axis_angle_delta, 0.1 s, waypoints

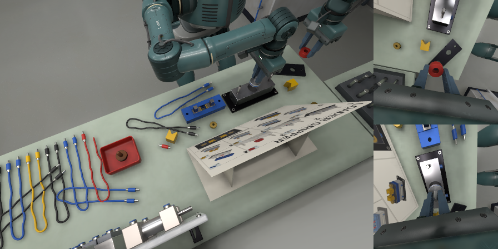R 393 -1 114, 0 1 -100, -100 0 0, 12. L 382 197 147, 0 0 -100, -100 0 0, 34. Base. Camera 693 -379 667, -39 13 -91, 40 92 -4

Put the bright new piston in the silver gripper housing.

right position: 0.2 0.0 -2.0; rotation: 0.16 0.15 0.97 0.3; gripper: 0.0
left position: 0.0 0.0 0.0; rotation: 0.15 -0.80 -0.58 0.3; gripper: 0.0
base: 0.0 0.0 0.0
